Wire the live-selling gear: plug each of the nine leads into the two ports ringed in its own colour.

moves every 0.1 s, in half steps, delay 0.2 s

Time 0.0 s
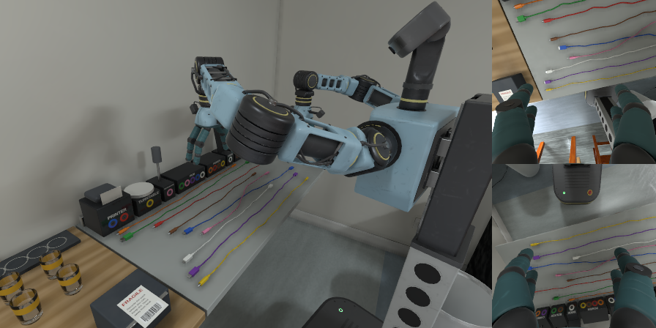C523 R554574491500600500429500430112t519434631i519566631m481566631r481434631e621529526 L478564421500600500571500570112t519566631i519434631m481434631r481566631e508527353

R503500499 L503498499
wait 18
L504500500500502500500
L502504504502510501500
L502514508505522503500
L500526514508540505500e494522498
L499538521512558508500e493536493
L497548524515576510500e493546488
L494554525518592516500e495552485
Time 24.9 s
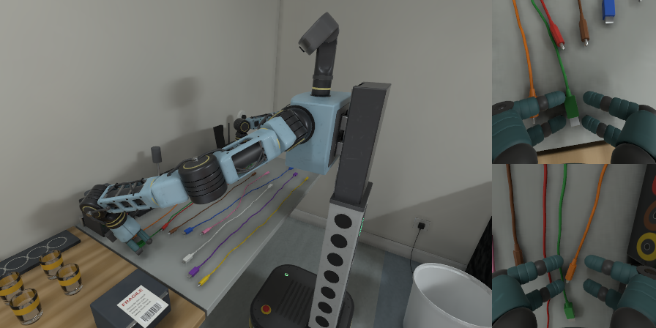C523 R494635555497600494412500548024t519480609i519520609m481520609r481480609e566570586 L421640410527591531576500435020t518518609i519482609m481482609r481518609e479564381

L492470531482498517500
L486476548474494522500
L481484559471492524500
L479492563469490526500
L481496556472488525500
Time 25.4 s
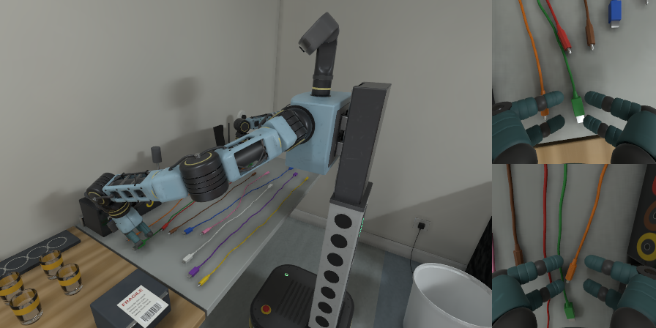C523 R494635555497600494412500548024t519480609i519520609m481520609r481480609e566570586 L419635414517596520577499436024t518520609i519480609m481480609r481520609e480561379

L489498540479492518500
L495498523
hold
hold
hold
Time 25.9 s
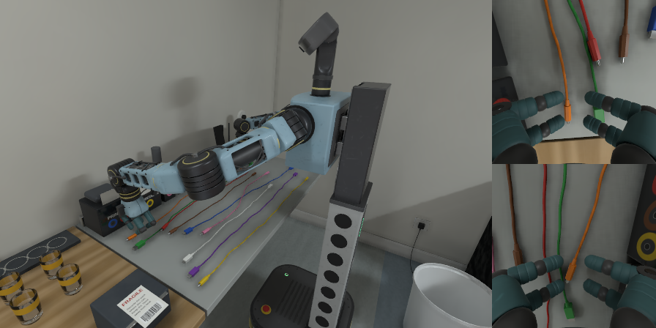C523 R494635555497600494412500548024t519480609i519520609m481520609r481480609e566570586 L416635422505600505580499440024t518520609i519480609m481480609r481520609e478562381

hold
R499508497500520500500t500501499i500499499m500498499r500501499 L498510503502498501500t500499499i500502499m500502499r500498499
R496518495500538500500t500504498i500495498m500495497r500505498 L494522506502496501500t500497498i500505497m500505497r500495497
R494528494499550502500t500501499i500498499m500498499r500502499 L491532506t500499499i500502499m500502499r500498499
R494534494499550502500t500503499i500495498m500495498r500505498 L492536505t500497499i500504498m500505498r500495498
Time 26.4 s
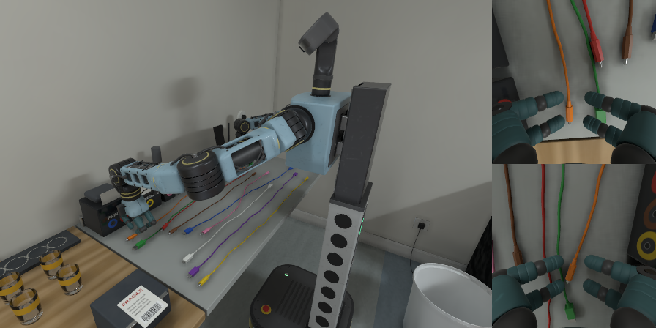C523 R493636555497600494416500554021t519481608i519519608m481518608r481481608e566570585 L415636423504600506581500441021t518519608i519482608m481482608r481518608e478563382

R496532495501538503500t500501500i500499500m500499500r500501500 L495532504500498500500t500500501i500500501m500500501r500500501
R499528497t500503499i500496498m500496498r500504498 L499524502t500498500i500504499m500504499r500496499e492506512
R501520498502510501500t500499501i500501502m500502502r500499502e495504497 L502514501t500500501i500500501m500500501r500500501
R503510499500504500500 Lt500500501i500499502m500498502r500502502
hold
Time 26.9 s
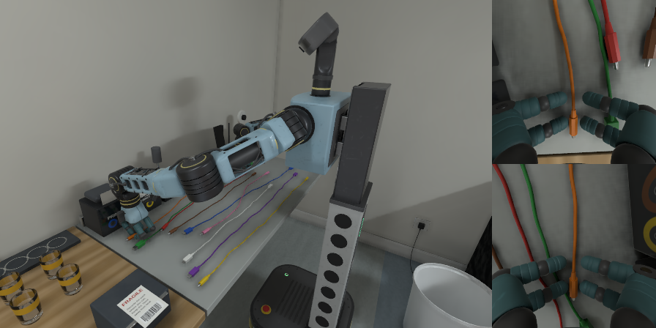C523 R492642554495600495431500573014t519484608i519515607m481514607r481485607e566574584 L414642424504600506582500442016t518517608i519485607m481486607r481515607e476565384

Rt500500501r500498502 Lm500497502
Rm500503502r500497502 L502502501m500497502r500503502
Lm500496503r500504503
Rm500503503r500497503 L502502501500500500500
R502506501m500504503r500496503 L502504501m500496503r500504503
R502508501t500505500i500495500m500497502r500502502 L502508501t500495500i500505500m500502502r500498502
Rr500503502 Lm500503501r500497501
Rt500505500i500495500m500496501r500504501 Lt500495500i500505500m500504501r500496501
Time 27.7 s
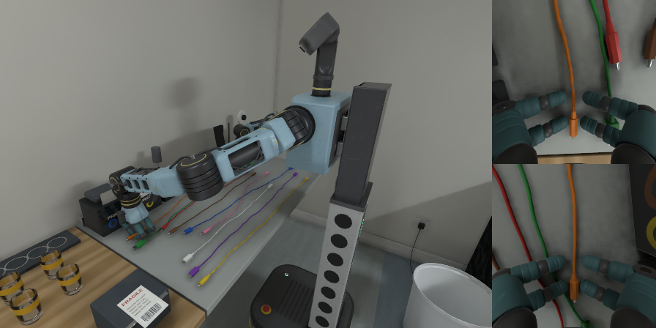C523 R492642554495600496432500573015t519484609i519516609m481515608r481485608e565573584 L414642423504600506582500442016t518516609i519484609m481485608r481515608e476565385

Rt500505500i500495500m500496501r500504501 Lt500495500i500505500m500504501r500496501
Rt500505500i500495500m500501501r500499501 Lt500495500i500505500m500501501r500501501
Rt500505500i500495500 Lt500495500i500505500m500498502
Rt500505500i500495500 Lt500495500i500505500
Rt500505500i500495500 Lt500495500i500505500m500498502
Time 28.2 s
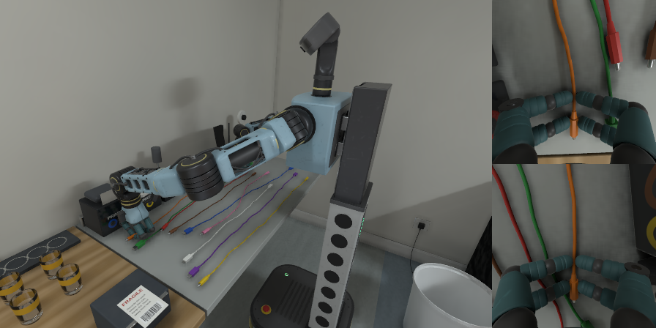C523 R492642554495600496432500573000t519492610i519509609m481512607r481488607e565573584 L414642424503600505582500442001t518508609i519492609m481488607r481513607e476565385

Rt500501499i500499499 Lt500499499i500503498m500501501r500499501
Rt500503497i500495496m500497499r500503499 Lt500497497i500507495m500505498r500495498
Rt500505495i500491493m500493497r500507497 Lt500494495i500510492m500509495r500491495
Rt500507494i500489492m500491495r500509495 Li500510492m500509495
Rm500492496r500508496
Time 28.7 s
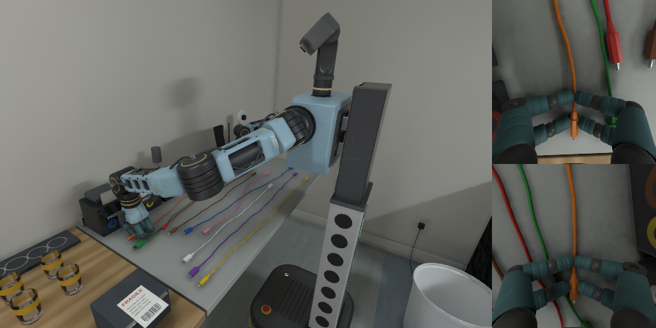C523 R492642554495600495432500573000t519494609i519507609m481511607r481488607e565573584 L414642424504600506582500442000t518507609i519493609m481489607r481512607e476565385

hold
hold
Rt500506496
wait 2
R503488499500494500500 L509488496500504500500
R506470502500488500500 L519470496500508500500
R515454510499476502500 L536454514500518500500
R528446520499464502500 L555446537500526500500
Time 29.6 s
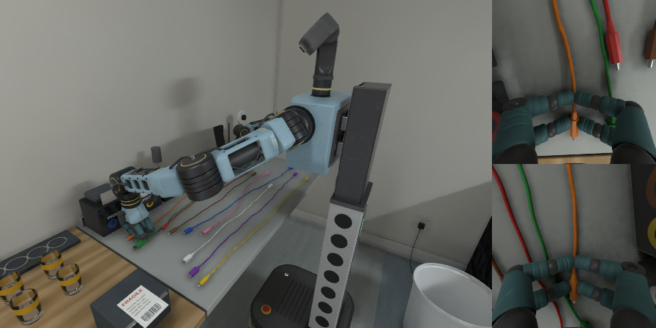C523 R492641554495600496430500572000t519494609i519507609m481511607r481489607e565573584 L415642423504600505581500441000t518506609i519493609m481490607r481511607e477564384

R541452533500452500500 L576450575500538500500
R549462546500442500500 L589458602500548500500r500492495
R554470553500436500500 L598466622500554500500
R558472558500432500500 L601470631501558498500
R560472558501432498500 L605470633501558498500
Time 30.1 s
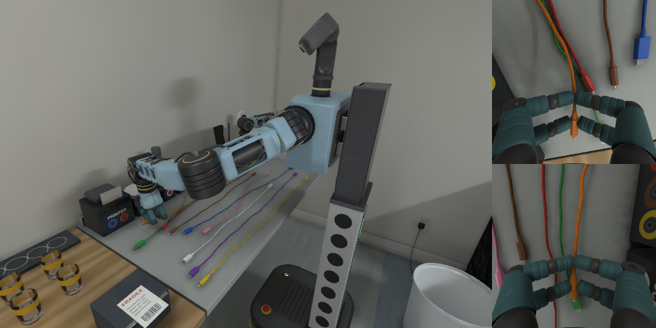C523 R499633560496600494411499546000t519494609i519507609m481511607r481489607e573568589 L428633437504600504564500423000t518506609i519493609m481490607r481511607e478562381

R562472559501432498500 L604470635501558498500
R561474560501432498500 L602472634500558500500e464526567
R560476562500432500500 L599476635500558500500
R557484567500430500500 L593482637500558500500
R551490573500430500500 L586492640500556500500
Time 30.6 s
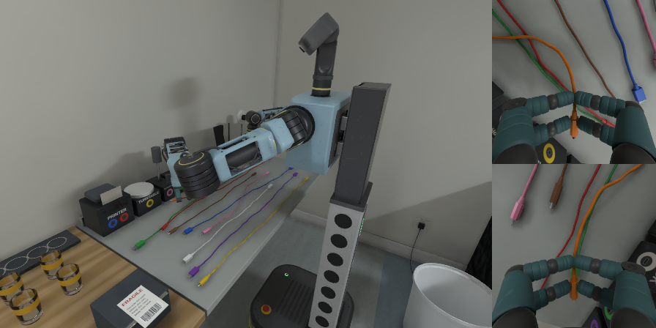C523 R511627572499600494400499502000t519494609i519507609m481511607r481489607e586562592 L448627463505600502529500404000t518506609i519493609m481490607r481511607e472566391

R545500578501430498500 L579500643500554500500
R540506582501432498500 L576508646500554500500
R538510586501432498500 L573510646502554501500
R537512587502432501500e521486501 L573510646502554501500e496518647
R537512587502430501500 L572510648502554501500e507510649
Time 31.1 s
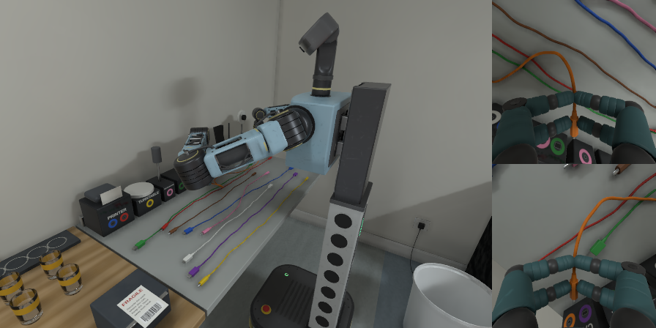C523 R520627587502600494410500457000t519494609i519506609m481511607r481489607e594559593 L463627491506600499492499400000t518506609i519493609m481490607r481511607e467574416

R534512588502432501500 L568512646502552501500e517502651
R524516584502436501500 L558516636503550499500
R513522580503442499500 L538522622503544499500
R494528565503454499500 L510528592504534500500
R480530546503466499500 L488530563503524502500
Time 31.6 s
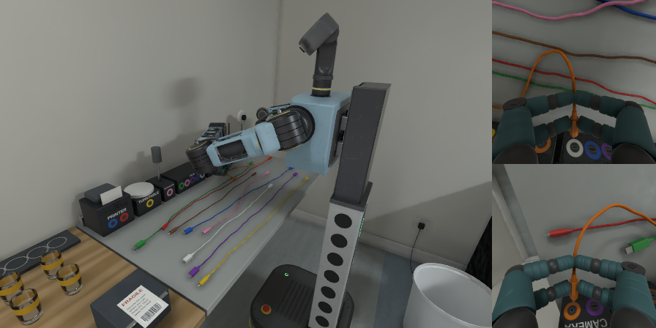C523 R525631605504600495438499422000t519494609i519506609m481511607r481489607e596558593 L475630519505600497458499409000t518506609i519494609m481490608r481511607e470575444

R478522527 L481524533503514502500
R485512512 L484514514
hold
hold
hold
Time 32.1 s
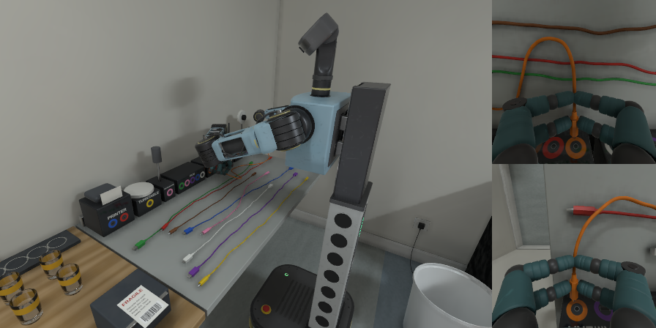C523 R522635611505600497450500414000t519494609i519506609m481511607r481489607e591560593 L473635528505600497448500414000t518506609i519494609m481490608r481511607e473575453

hold
hold
hold
R499498494 L499500494
hold
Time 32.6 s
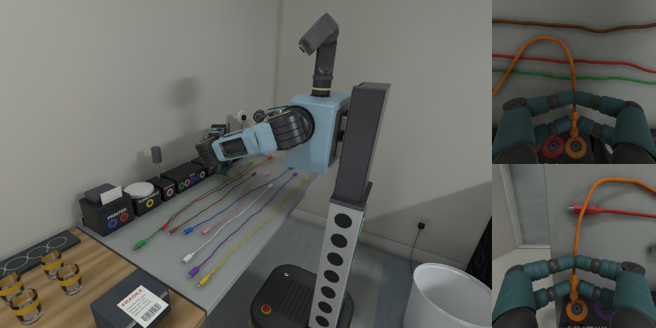C523 R522635611505600497450500414000t519494609i519506609m481511607r481489607e591560593 L473635528504600498448500414000t518506609i519494609m481490608r481511607e473575452

hold
L498498496
L499498497
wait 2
R494498498502500504500 L492502502501498503500
R486498500503500507500 L484502506502498504500
R482500503503500507500 L480502509502498504500
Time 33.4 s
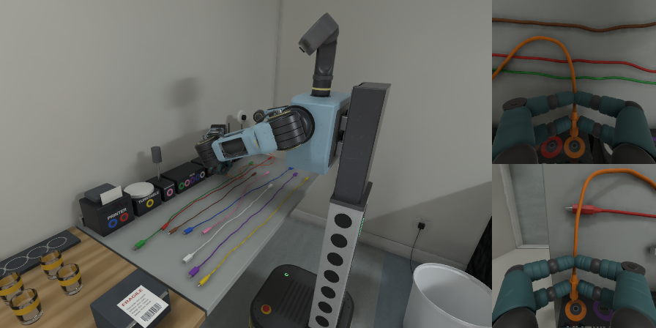C523 R522635611505600497450500414000t519494609i519506609m481511607r481489607e591560593 L473635528504600498448500414000t518506609i519494609m481490608r481511607e473575452

R483500504 L483500508
R485498505 L484500506
R487498506 L487500506
L491500504
R494498501
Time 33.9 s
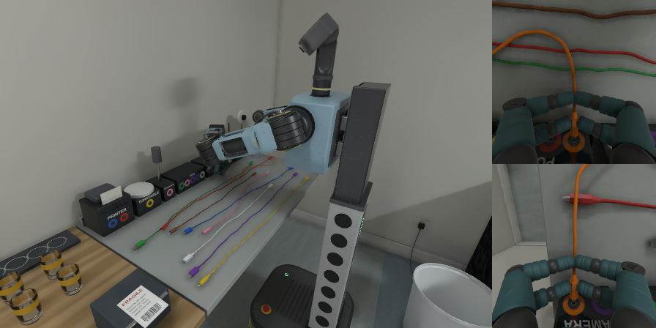C523 R519635612502600498450499414000t519494609i519506609m481511607r481489607e589561593 L469635530503600498449500414000t518506609i519494609m481490608r481511607e474574454

hold
L494500501
hold
hold
L497500498
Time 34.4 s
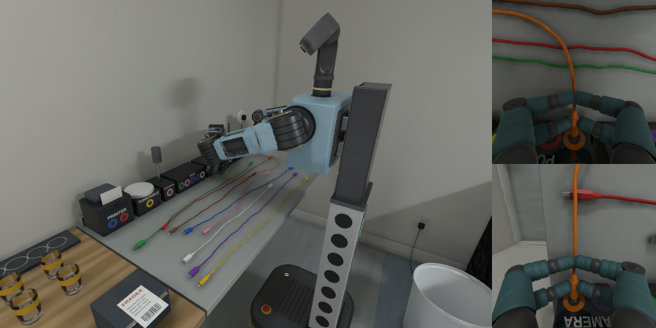C523 R518635613502600498450499414000t519494609i519506609m481511607r481489607e588561593 L469635530502600499449500414000t518506609i519494609m481490607r481511607e474574454

L499500497
L504500493
L511500490
L516500489
L520498487
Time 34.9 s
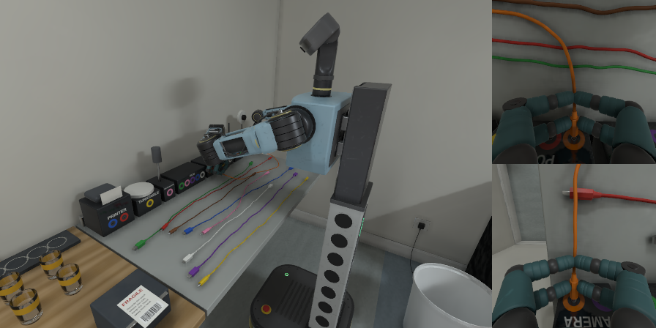C523 R518635613502600498450500414000t519494609i519506609m481511607r481489607e588561593 L469635530502600499449500414000t518506609i519494609m481490607r481511607e474574454

L520498487
L518498487
L511500490
L507500493
hold
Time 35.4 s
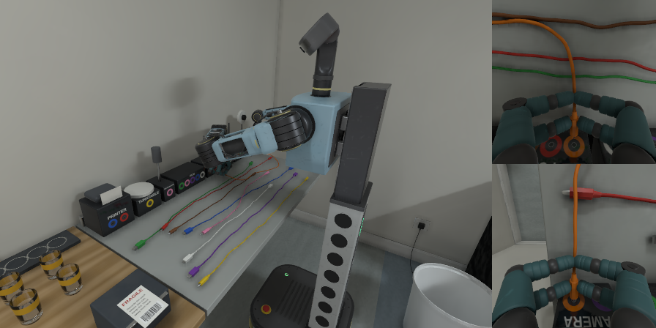C523 R518635613502600498450500414000t519494609i519506609m481511607r481489607e588561593 L473635528502600499449500414000t518506609i519494609m481490607r481511607e473575452

hold
hold
hold
hold
L498498499
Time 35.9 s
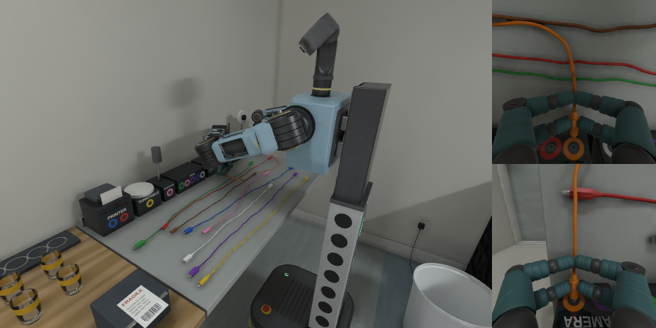C523 R518635613502600498450499414000t519494609i519506609m481511607r481489607e588561593 L473635527502600499449500414000t518506609i519494609m481490607r481511607e473575451

L491500504502498504500
L482500510505498508500
L479500510505498508500
L479500510
L483500508
L486498507
